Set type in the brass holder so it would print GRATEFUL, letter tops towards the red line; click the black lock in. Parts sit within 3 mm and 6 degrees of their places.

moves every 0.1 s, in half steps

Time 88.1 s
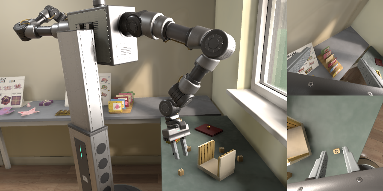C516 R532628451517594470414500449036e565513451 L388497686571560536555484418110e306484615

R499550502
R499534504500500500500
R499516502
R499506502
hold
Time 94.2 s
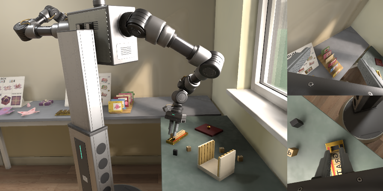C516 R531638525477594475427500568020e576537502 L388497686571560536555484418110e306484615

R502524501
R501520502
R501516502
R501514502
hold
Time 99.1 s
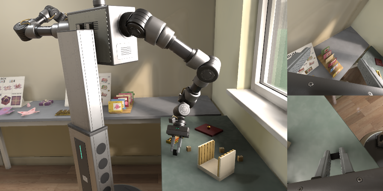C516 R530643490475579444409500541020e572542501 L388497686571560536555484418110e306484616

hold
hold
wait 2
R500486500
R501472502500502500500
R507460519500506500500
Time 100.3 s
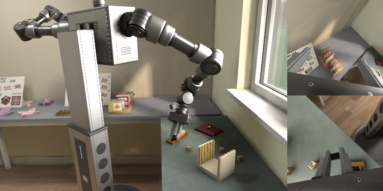C516 R532632508465579449417500556020e578534508 L388497686571560536555484418110e306484615

R484500574500524500500e498504539
R482506557500518500500
R484508535500512500500
R488510520
R495506509502504501500
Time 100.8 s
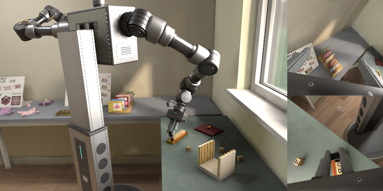C516 R528634522458579455426500568020e576536515 L388497686571560536555484418110e306484615

hold
hold
hold
R500514500500498500500
R502524501
R503528503
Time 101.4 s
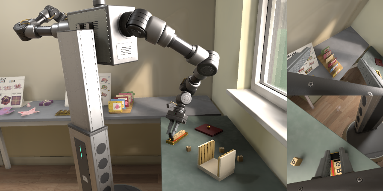C516 R528636522458579455426500568020e575538516 L388497686571560536555484418110e306484615

R503522503
R501518502
R502514501
R500514500
R501512498
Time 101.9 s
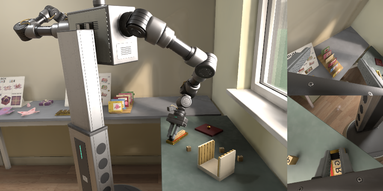C516 R528640523458579455426500568020e573540517 L388497686571560536555484418110e306484615

R498510499
R498508499
hold
R500502500
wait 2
R500506500
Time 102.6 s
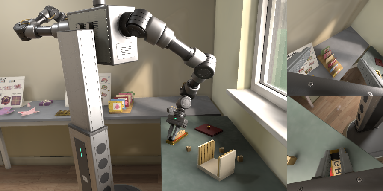C516 R528642522458579455426500568020e573541518 L388497686571560536555484418110e306484615

R499510498
R499512498
R497514497
R497518497
R495520496
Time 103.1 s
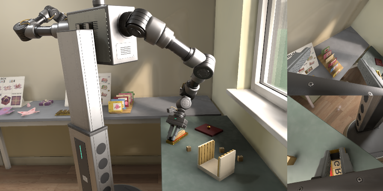C516 R528643522458578454426500568020e572542518 L387497686571560536555484418110e306484615

R495520496
hold
R497516497
hold
hold
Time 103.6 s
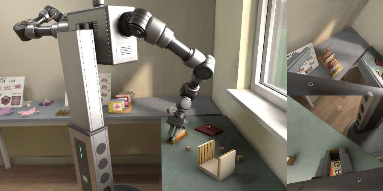C516 R528643522458578454426500568020e572542518 L387497686571560536555484418110e306484615

hold
R499512498
R498508499
R500502500
R500496500
R502494501
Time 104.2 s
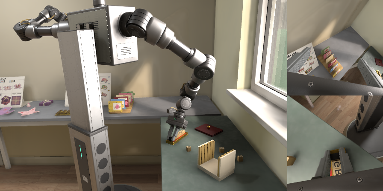C516 R528643522458579455426500568020e572542518 L388497686571561536555484418110e306484615

R501492502
R499492502
hold
hold
hold
R500500500
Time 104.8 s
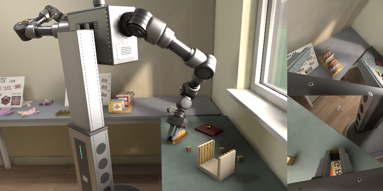C516 R528642522458579455426500568020e573542518 L388497686571561536555484418110e306484615

R500504500
R500504500
R502502501
hold
R501500502
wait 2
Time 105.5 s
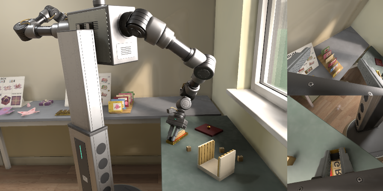C516 R528643522458579455426500568020e572542518 L388497686571560536555484418110e306484615

R499500502500500500516
hold
hold
hold
hold
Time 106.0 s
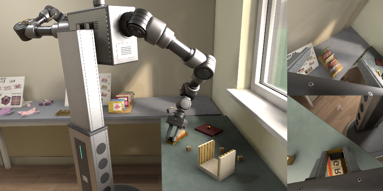C516 R528643522458579455426500568036e572542518 L388497686571560536555484418110e306484615

R501500498
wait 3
R500488500
R500472500
R503454503
R507440506e525462492
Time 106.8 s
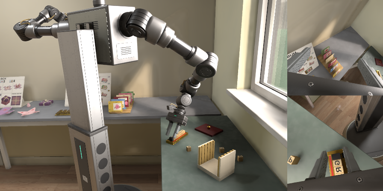C516 R529637523459579455426500568036e574539516 L388497686571560536555484418110e306484615

R513428514e531450502
R519426520e532442513
R518434519e528448512
R513444514e522454512
R507462506e516466509
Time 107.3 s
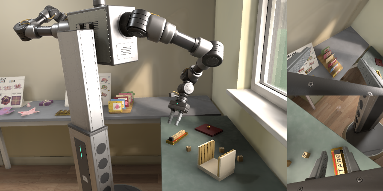C516 R532620527459579455426500568036e581527518 L388497686571560536555484418110e306485615

R503476503e510474509
R500488500
hold
hold
hold
R497514497500500500464
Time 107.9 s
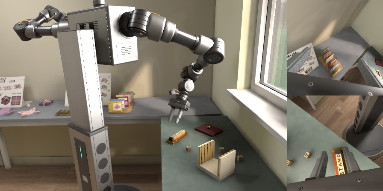C516 R532618527458579455426500568036e583523518 L388497686571560536555484418110e306484615

R492530492501500498500
R487548486
R486556484503500497500
R488558484
R489556489
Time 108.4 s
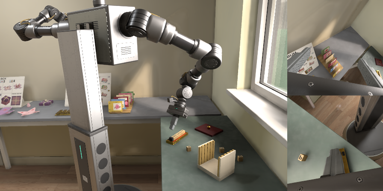C516 R530629524460580456426500568000e579530518 L388497686571560536555484418110e306484615

R492546492502500499500
R495536495
R499524498
R500520500
R500514500
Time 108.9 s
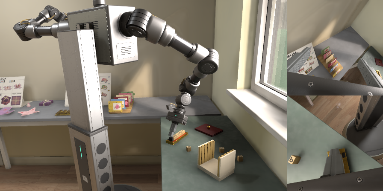C516 R529638523460581457426500568000e576536519 L388497686571560536555484418110e306484615

R498512499
R499512498
R499516498
R497520497
R497522497
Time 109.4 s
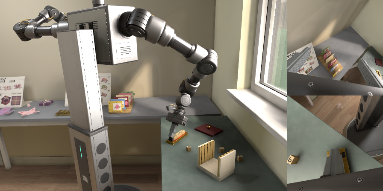C516 R529639523460580456426500568000e576536519 L387497686571560536555484418110e306484615

R497524495
R497526495
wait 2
R497518497
R499512498
R500502500e504496501
